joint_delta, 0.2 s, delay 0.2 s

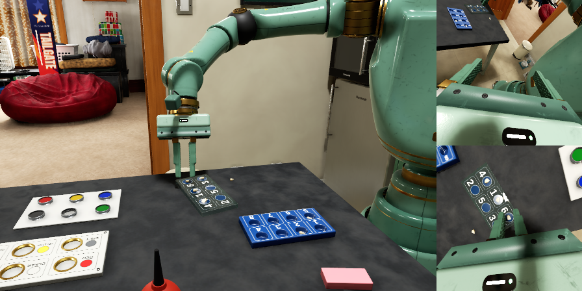R joints 86 74 -99 75 -85 55 -56, 534 -513 35, 37 23 -90, 53 -85 0, 18. L joints 54 53 -41 127 -87 76 -46, 368 82 231, -16 -86 -48, -96 3 28, 110. Torso joints 281. Camera 1065 -176 319, -85 -41 -34, -44 90 0

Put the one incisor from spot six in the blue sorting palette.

R492499500502506494491495
